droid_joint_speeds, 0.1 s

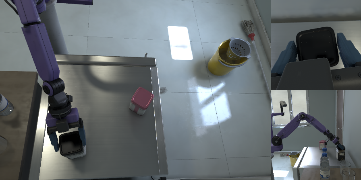R joints -11 -8 45 87 -37 5 45, 695 204 992, 67 17 -72, 19 -98 -5, 81. Camera 813 323 1726, -40 14 -91, 5 99 14

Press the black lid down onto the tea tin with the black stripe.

[-0.45, 0.60, 0.03, 0.08, -0.31, -0.19, 0.21, 0.25]
